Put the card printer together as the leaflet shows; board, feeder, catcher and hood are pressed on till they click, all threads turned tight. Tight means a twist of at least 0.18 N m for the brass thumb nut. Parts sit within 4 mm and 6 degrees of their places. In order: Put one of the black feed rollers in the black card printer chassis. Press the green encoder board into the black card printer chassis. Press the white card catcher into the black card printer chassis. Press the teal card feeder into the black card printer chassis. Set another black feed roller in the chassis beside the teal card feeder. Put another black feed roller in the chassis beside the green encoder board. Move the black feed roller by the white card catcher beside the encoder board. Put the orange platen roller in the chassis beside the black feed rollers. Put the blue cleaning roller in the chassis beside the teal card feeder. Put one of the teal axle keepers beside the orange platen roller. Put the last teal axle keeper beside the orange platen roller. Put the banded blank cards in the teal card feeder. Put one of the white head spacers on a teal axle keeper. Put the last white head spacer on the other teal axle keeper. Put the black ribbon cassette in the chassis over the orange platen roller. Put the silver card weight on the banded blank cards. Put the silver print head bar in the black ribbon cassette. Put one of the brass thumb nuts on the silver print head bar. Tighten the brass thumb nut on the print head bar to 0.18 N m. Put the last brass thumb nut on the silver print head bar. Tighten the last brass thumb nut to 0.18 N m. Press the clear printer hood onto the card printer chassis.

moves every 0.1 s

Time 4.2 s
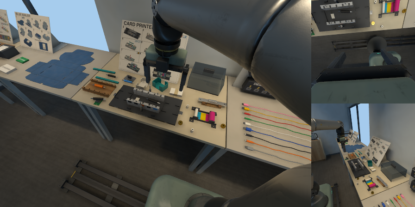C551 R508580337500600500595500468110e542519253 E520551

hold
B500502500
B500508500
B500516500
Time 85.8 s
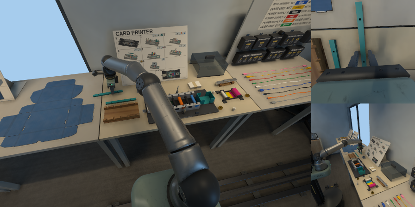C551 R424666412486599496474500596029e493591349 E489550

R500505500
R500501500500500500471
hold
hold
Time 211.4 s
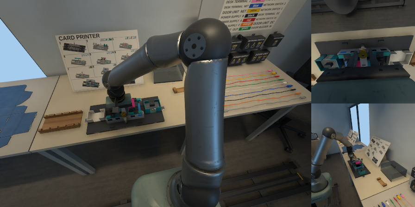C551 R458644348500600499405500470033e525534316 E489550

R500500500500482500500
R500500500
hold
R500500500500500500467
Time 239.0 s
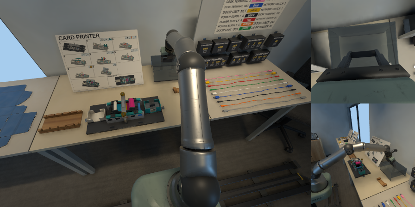C551 R520636463495590543599500513070e531567348 E489550

R500466462500499500500
R500477447
R495484440500499500500
R487485440
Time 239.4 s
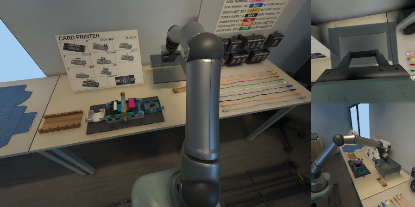C551 R519622442494590544599499515070e532544330 E489550

R477486443499499500500
R470485447
R463485451499498500500
R459486454
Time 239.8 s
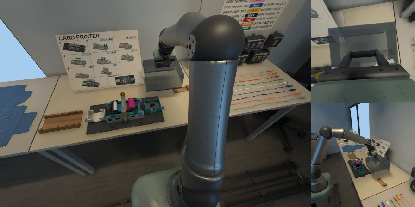C551 R507616418493590543599499516070e528530310 E489550

R457486456
R455486458500499500500
R454486459
R454487459500498500500
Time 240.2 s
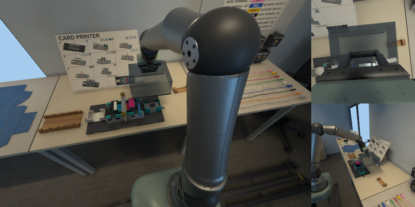C551 R488611398493590543598499517070e523524295 E489550

R454486459
R454486459
R453486459499499501500
R455489460
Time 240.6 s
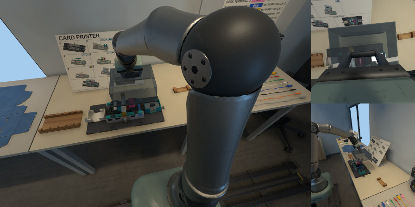C551 R467605380492590543598500519070e521522285 E489550

R461499466500498500500
R469511473
R483517484
R494517494
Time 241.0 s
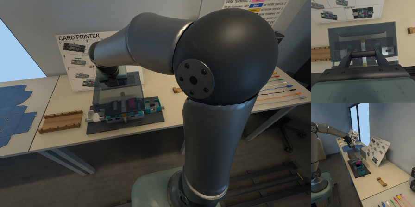C551 R455607368492590543598499521070e519521283 E489550

R499510499
hold
hold
hold
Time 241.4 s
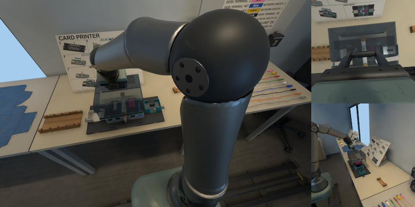C551 R454611367491590543598500521070e518522284 E489550

hold
hold
R501499500
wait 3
R500502500
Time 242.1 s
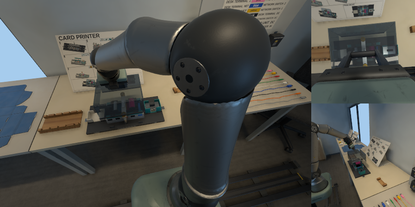C551 R454611367491590543598500521070e518522284 E489550

R501506500
R501507500
R500507499
R500509499
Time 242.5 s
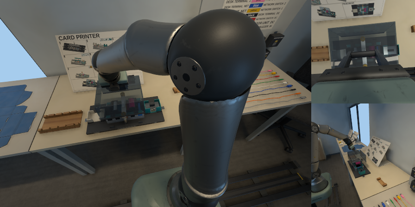C551 R454614367491590543598500521070e517522285 E489550

R500511500
R500516500
R500521500
R500524500
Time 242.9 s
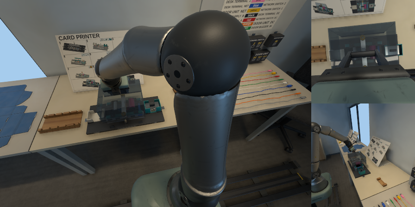C551 R454622367491590543598500521070e515523288 E489550

R500524499
R500522499
R500520500
R500515500
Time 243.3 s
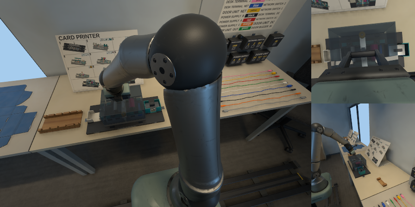C551 R454632368491590543598500521070e511525292 E489550

R501510499
R501507499
R500506500
R500506500
